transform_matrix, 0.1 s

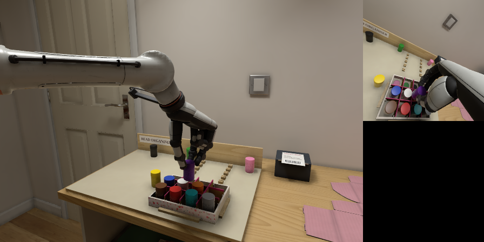R 535 -222 150, 0 2 -100, 94 -34 -1, 25, tips 21 44 176, 34 90 178, 8 90 178, -14 61 80, -31 59 72. Base. Camera -26 -471 410, 88 42 -22, 43 -90 -2
matrix: 0.338 0.941 -0.004 0.535 0.941 -0.338 0.016 -0.222 0.014 -0.009 -1.000 0.150; gripper: 0.025; thumb: 0.021 0.044 0.176; index: 0.034 0.090 0.178; middle: 0.008 0.090 0.178; ring: -0.014 0.061 0.080; little: -0.031 0.059 0.072
base: 0.000 0.000 0.000

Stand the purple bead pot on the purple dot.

matrix: 0.563 0.827 0.001 0.540 0.827 -0.563 0.001 -0.264 0.001 0.000 -1.000 0.147; gripper: 0.010; thumb: 0.025 0.078 0.164; index: 0.031 0.071 0.172; middle: 0.008 0.075 0.171; ring: -0.015 0.061 0.080; little: -0.030 0.059 0.073
